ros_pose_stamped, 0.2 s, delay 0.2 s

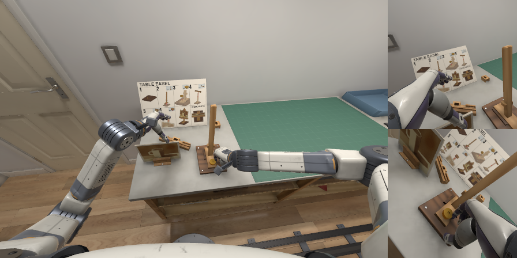R 451 -116 43, 1 0 -100, 90 44 1, 24, tips 15 20 124, 15 74 125, 6 43 74, -10 40 66, -22 39 59. L 518 125 225, 27 -47 -84, -96 -10 -25, 96, tips 15 12 123, 21 -106 124, 4 -106 125, -13 -107 122, -28 -104 102. Base. Camera 130 1 629, 69 1 -72, 2 -100 0
right_pose: {position: {x: 0.4506, y: -0.1163, z: 0.0428}, orientation: {x: 0.531, y: 0.848, z: 0.004, w: 0.002}}
right_gripper: {position: 0.0239}
right_thumb: {thumb_x: 0.0150, thumb_y: 0.0196, thumb_z: 0.1244}
right_index: {index_x: 0.0147, index_y: 0.0736, index_z: 0.1250}
right_middle: {middle_x: 0.0059, middle_y: 0.0432, middle_z: 0.0739}
right_ring: {ring_x: -0.0103, ring_y: 0.0399, ring_z: 0.0663}
right_little: {little_x: -0.0215, little_y: 0.0388, little_z: 0.0592}
left_pose: {position: {x: 0.5183, y: 0.1249, z: 0.2249}, orientation: {x: 0.689, y: -0.666, z: 0.273, w: 0.080}}
left_gripper: {position: 0.0960}
left_thumb: {thumb_x: 0.0150, thumb_y: 0.0120, thumb_z: 0.1231}
left_index: {index_x: 0.0211, index_y: -0.1057, index_z: 0.1242}
left_middle: {middle_x: 0.0040, middle_y: -0.1062, middle_z: 0.1253}
left_ring: {ring_x: -0.0126, ring_y: -0.1069, ring_z: 0.1215}
left_little: {little_x: -0.0282, little_y: -0.1044, little_z: 0.1022}
base: {forward: 0.0000, left: 0.0000, turn_left: 0.000}

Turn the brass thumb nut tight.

right_pose: {position: {x: 0.4633, y: -0.1109, z: 0.0440}, orientation: {x: 0.531, y: 0.848, z: 0.001, w: -0.002}}
right_gripper: {position: 0.0291}
right_thumb: {thumb_x: 0.0150, thumb_y: 0.0166, thumb_z: 0.1244}
right_index: {index_x: 0.0158, index_y: 0.0787, index_z: 0.1261}
right_middle: {middle_x: 0.0058, middle_y: 0.0435, middle_z: 0.0736}
right_ring: {ring_x: -0.0104, ring_y: 0.0400, ring_z: 0.0659}
right_little: {little_x: -0.0206, little_y: 0.0389, little_z: 0.0584}
left_pose: {position: {x: 0.5183, y: 0.1256, z: 0.2245}, orientation: {x: 0.689, y: -0.666, z: 0.273, w: 0.081}}
base: {forward: 0.0000, left: 0.0001, turn_left: 0.000}
